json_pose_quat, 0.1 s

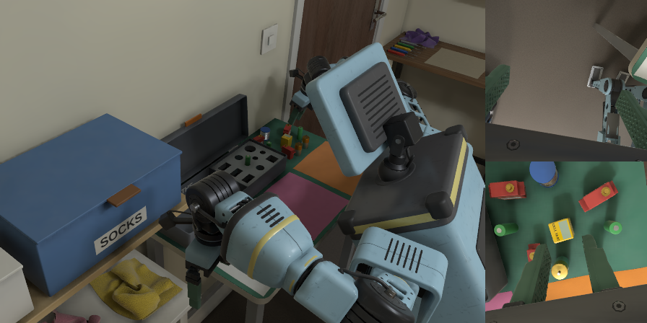R 541 -389 118, 30 -5 -95, -18 -98 -1, 34. L 404 450 232, 0 0 -100, 0 -100 0, 110. Base. Camera 112 1002 966, 33 -74 -59, -90 -44 6
{"right": {"position": [0.541, -0.389, 0.118], "rotation": [0.010, 0.984, -0.092, 0.153], "gripper": 0.034}, "left": {"position": [0.404, 0.450, 0.232], "rotation": [0.001, 1.000, 0.000, 0.000], "gripper": 0.110}, "base": [0.000, 0.000, 0.000]}

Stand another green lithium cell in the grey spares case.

{"right": {"position": [0.531, -0.432, 0.112], "rotation": [0.011, 0.984, -0.093, 0.152]}}
